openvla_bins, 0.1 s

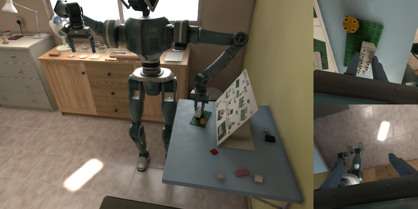R -401 -297 1164, 4 81 58, -98 -8 19, 110. L 262 31 1310, 5 81 59, -89 -23 39, 30. Base. Camera 862, -4 -81 -58

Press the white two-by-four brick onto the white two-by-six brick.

128 128 128 128 128 128 255 128 128 128 128 128 128 0 128 128 128
